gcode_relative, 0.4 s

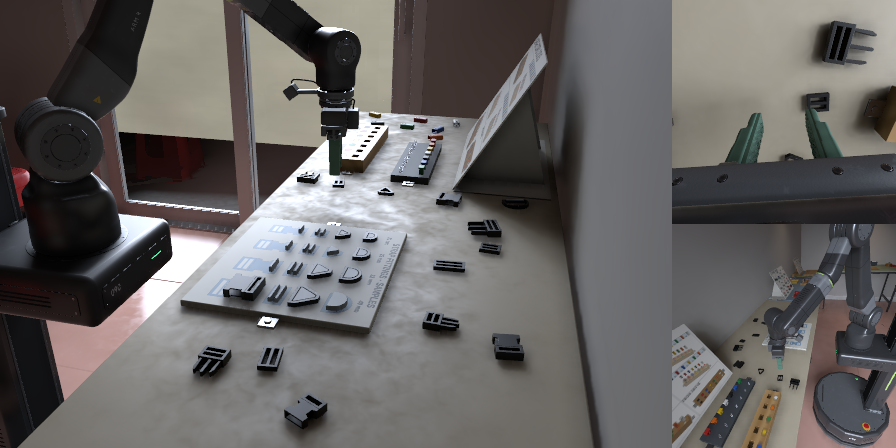R 442 311 60, 0 -1 -100, -18 98 -1, 43. Base. Camera 737 -823 457, -23 88 -41, 97 25 0

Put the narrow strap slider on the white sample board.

G91 G1 X-5.3 Y37.5 Z-21.6
